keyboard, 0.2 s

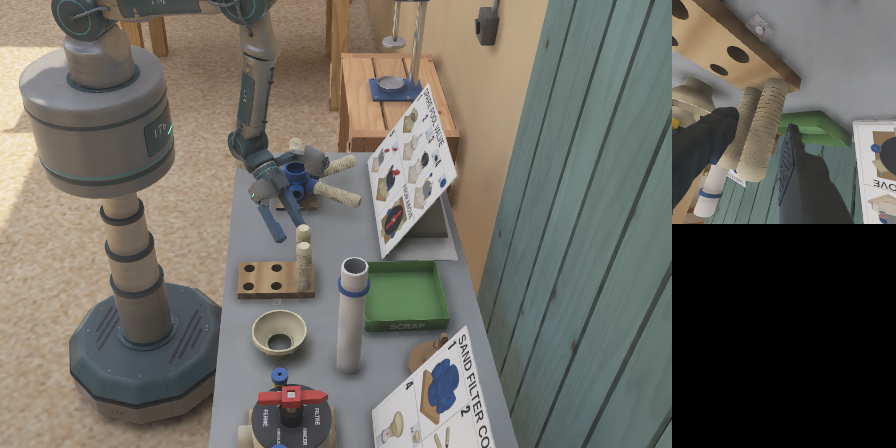R -51 1089 1239, 54 56 -63, 76 0 65, 47. Base. Camera 1192, 2 65 76, 100 -3 0

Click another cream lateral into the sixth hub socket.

> d10 f10 s12
